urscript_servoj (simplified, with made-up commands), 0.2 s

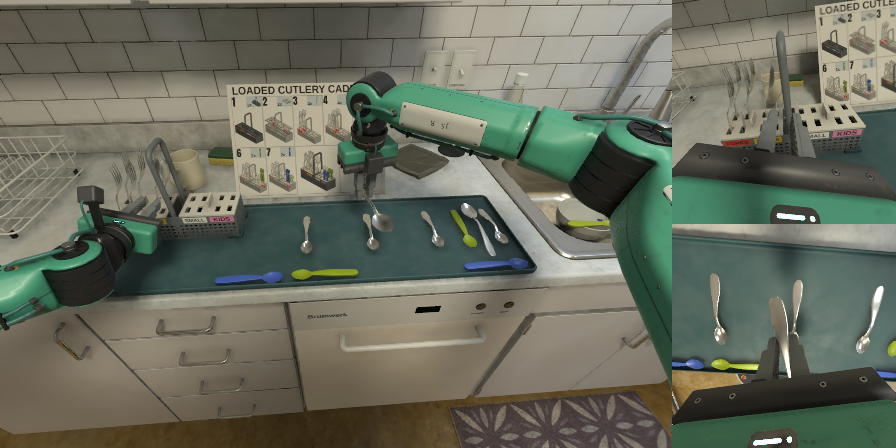R joints 96 22 -93 76 -86 89 38, 695 -97 1044, 4 0 -100, 26 -97 1, 13. L joints 76 71 -91 125 -6 -55 -102, 646 340 1066, 98 1 -18, -4 -96 -28, 17. Torso joints 647. Base. Head -3 41. Camera 139 -3 1445, 75 -4 -66, -6 -100 0
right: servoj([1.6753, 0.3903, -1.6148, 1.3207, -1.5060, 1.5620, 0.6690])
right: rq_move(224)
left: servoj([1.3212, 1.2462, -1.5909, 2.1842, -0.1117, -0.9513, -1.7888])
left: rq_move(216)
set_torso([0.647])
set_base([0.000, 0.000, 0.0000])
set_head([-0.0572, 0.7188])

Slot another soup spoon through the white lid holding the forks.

right: servoj([1.7086, 0.3004, -1.5858, 1.3014, -1.4888, 1.5868, 0.6053])
right: rq_move(247)
left: servoj([1.3145, 1.2047, -1.6253, 2.2332, -0.2617, -0.9812, -1.9479])
set_base([0.000, 0.000, 0.0005])
